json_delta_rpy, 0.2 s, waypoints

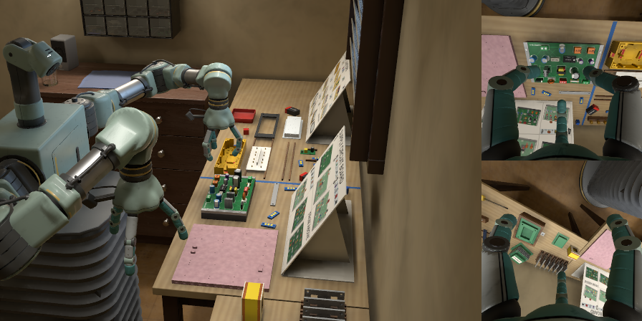R 385 -318 318, 0 0 -100, 0 100 0, 142, tips 0 -82 147, 71 41 147, -71 41 147. L 412 396 169, 0 0 -100, -52 85 -1, 76, tips 0 46 146, 40 -23 146, -40 -23 147. Base. Camera 708 -1236 984, -12 88 -46, 99 14 0

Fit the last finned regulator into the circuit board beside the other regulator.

{"right": {"position": {"x": 0.1, "y": -0.3, "z": -0.1}, "rotation": {"roll": 0.0, "pitch": 0.1, "yaw": 0.0}}, "left": {"position": {"x": -1.4, "y": 3.1, "z": -0.7}, "rotation": {"roll": 0.1, "pitch": 0.0, "yaw": 0.0}, "thumb": {"thumb_x": 0.0, "thumb_y": -0.1, "thumb_z": -0.4}, "index": {"index_x": 0.3, "index_y": 0.0, "index_z": 0.0}, "middle": {"middle_x": -0.2, "middle_y": -0.3, "middle_z": 0.0}}, "base": {"forward": 0.1, "left": -0.1, "turn_left": 0.0}}
